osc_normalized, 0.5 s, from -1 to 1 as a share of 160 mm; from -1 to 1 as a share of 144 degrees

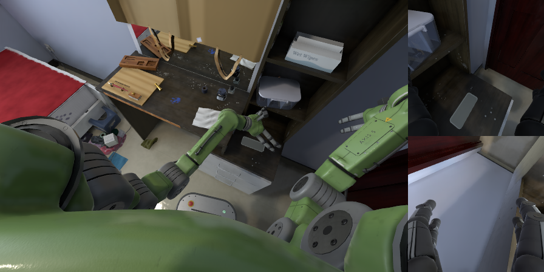R 511 -507 293, 39 -38 -84, -11 88 -46, 126, tips 18 -74 147, 18 74 147, -18 74 147, -18 -74 147. L 513 -218 143, 30 -83 -47, -94 -34 -1, 126, tips 18 100 127, 18 -103 129, -18 -102 129, -18 102 129. Base. Camera 92 6 779, 44 10 -89, 22 -98 -1

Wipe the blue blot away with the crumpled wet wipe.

[0.001, 0.004, 0.002, 0.000, 0.000, 0.000, -1.00, 0.000, 0.000, 0.000, 0.000, 0.000, 0.000, 0.000, 0.000, 0.000, 0.000, 0.000, 0.000, 0.001, 0.005, 0.001, 0.000, 0.000, 0.000, -1.00, 0.000, 0.000, 0.000, 0.000, 0.000, 0.000, 0.000, 0.000, 0.000, 0.000, 0.000, 0.000, 0.223, 0.633, -0.037]
